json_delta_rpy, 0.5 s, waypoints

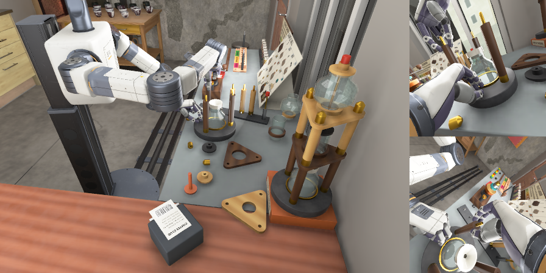R 531 -16 193, 0 0 -100, 3 100 0, 17, tips 15 30 125, 24 62 126, 6 63 125, -10 41 59, -21 41 53. L 480 -67 48, 59 -22 -77, -81 -13 -58, 3, tips 15 -38 124, 24 -56 126, 6 -56 125, -10 -40 66, -22 -39 60. Base. Camera 425 -1056 710, 7 79 -61, 100 -9 0

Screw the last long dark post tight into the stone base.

{"right": {"position": {"x": 0.9, "y": 0.3, "z": -1.2}, "rotation": {"roll": 0.0, "pitch": -0.2, "yaw": -48.6}, "grip": 0.03, "thumb": {"thumb_x": 1.2, "thumb_y": 18.2, "thumb_z": -5.6}, "index": {"index_x": -2.4, "index_y": -9.8, "index_z": -3.0}, "middle": {"middle_x": -0.9, "middle_y": -8.6, "middle_z": -3.3}, "ring": {"ring_x": -1.0, "ring_y": 1.4, "ring_z": -2.8}, "little": {"little_x": 0.0, "little_y": 1.0, "little_z": -2.1}}, "left": {"position": {"x": -0.6, "y": 1.0, "z": -5.7}, "rotation": {"roll": 0.3, "pitch": 0.5, "yaw": 0.0}, "grip": 0.22, "thumb": {"thumb_x": -3.9, "thumb_y": 17.7, "thumb_z": 2.8}, "index": {"index_x": 0.1, "index_y": 0.1, "index_z": -0.6}, "middle": {"middle_x": 0.0, "middle_y": 0.4, "middle_z": -0.1}, "ring": {"ring_x": 0.0, "ring_y": 0.0, "ring_z": -0.8}, "little": {"little_x": 0.1, "little_y": -0.1, "little_z": 0.0}}, "base": {"forward": 0.0, "left": -0.1, "turn_left": 0.0}}
